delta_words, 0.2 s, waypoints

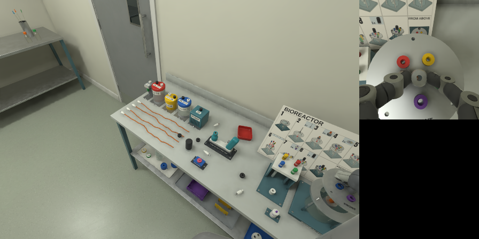R 630 622 266, 42 84 34, 69 -6 -72, 20, tips 0 -23 175, 30 123 159, 0 20 177, -30 123 159. Base. Camera 878, 0 72 70, 100 0 0

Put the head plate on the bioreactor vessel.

R left 2 down 17 ccw 1 close 15t500527488i500503497m500459478r500503497 B500500500
